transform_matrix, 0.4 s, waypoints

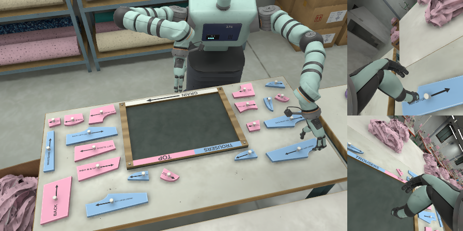R 558 -208 196, 0 1 -100, 98 -22 0, 49, tips 13 7 105, 20 68 105, 5 71 105. L 766 285 88, 0 0 -100, -82 -57 0, 49, tips 13 -7 105, 20 -68 105, 5 -70 105. Base. Camera 1397 -215 990, -65 -2 -76, -1 100 -1
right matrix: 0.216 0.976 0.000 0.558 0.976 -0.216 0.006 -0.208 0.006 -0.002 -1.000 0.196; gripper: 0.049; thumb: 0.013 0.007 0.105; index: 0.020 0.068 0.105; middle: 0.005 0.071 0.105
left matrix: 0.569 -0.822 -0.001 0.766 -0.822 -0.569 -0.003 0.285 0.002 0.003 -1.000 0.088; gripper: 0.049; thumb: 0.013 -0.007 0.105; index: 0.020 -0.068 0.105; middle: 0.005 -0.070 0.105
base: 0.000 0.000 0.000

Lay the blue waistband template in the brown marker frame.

right matrix: 0.497 0.868 0.002 0.554 0.868 -0.497 -0.001 -0.360 0.000 0.002 -1.000 0.153; gripper: 0.040; thumb: 0.013 0.012 0.105; index: 0.020 0.065 0.105; middle: 0.005 0.065 0.105
left matrix: 0.566 -0.825 -0.001 0.765 -0.825 -0.566 0.002 0.286 -0.002 0.000 -1.000 0.064; gripper: 0.040; thumb: 0.013 -0.012 0.105; index: 0.020 -0.065 0.105; middle: 0.005 -0.065 0.105
